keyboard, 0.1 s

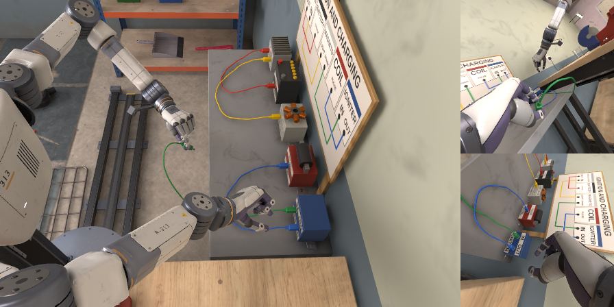R 113 759 344, 71 67 -23, 30 0 95, 14, tips 15 27 125, 15 68 125, 6 43 74, -10 40 66, -21 39 59. L -108 875 643, 42 65 -64, -43 76 49, 3, tips 15 -35 124, 16 -59 125, 7 -46 63, -10 -43 56, -22 -42 51. Base. Camera 1741, 3 82 58, 100 -4 0

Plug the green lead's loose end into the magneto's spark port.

L> d18 r6 w9 i4 e1 l4 x3
